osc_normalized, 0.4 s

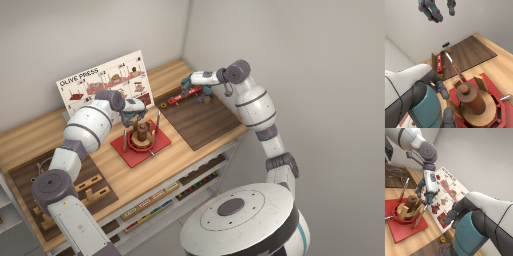R 655 -454 261, 14 10 -98, 80 57 17, 45, tips 22 25 153, 34 90 155, 9 91 154. L 752 -216 115, -2 -1 -100, -16 99 -1, 11, tips 24 -35 133, 26 -78 136, 9 -55 83. Base. Camera -51 316 1430, 39 -45 -80, -60 -79 15

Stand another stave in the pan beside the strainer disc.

[0.000, 0.000, 0.000, 0.000, 0.000, 0.000, 0.24, 0.000, 0.000, 0.000, 0.000, 0.000, 0.000, 0.000, 0.000, 0.000, -0.005, 0.018, 0.098, 0.000, 0.000, 0.000, 0.74, 0.000, 0.000, 0.000, 0.000, -0.009, -0.006, 0.000, 0.000, 0.034, 0.000, 0.000, 0.000]
